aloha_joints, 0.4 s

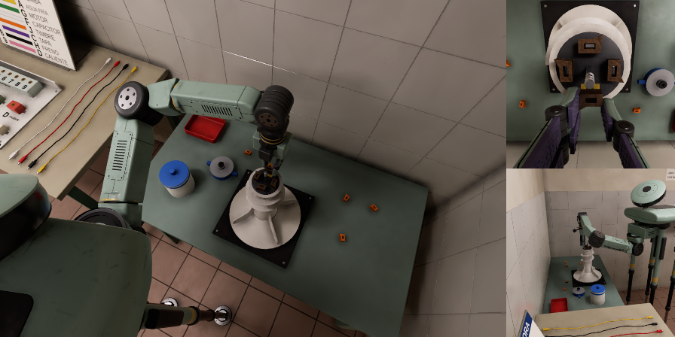R joints -6 108 71 105 68 103 -85, 514 -340 330, 0 0 -100, 32 95 0, 23. Torso joints 605. Base. Camera 126 -361 1029, 47 9 -88, 13 -99 -3
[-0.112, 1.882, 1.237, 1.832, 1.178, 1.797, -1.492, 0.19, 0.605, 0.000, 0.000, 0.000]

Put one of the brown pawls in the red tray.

[-0.222, 1.863, 1.227, 1.843, 1.191, 1.807, -1.311, 0.11, 0.606, 0.000, 0.000, 0.000]
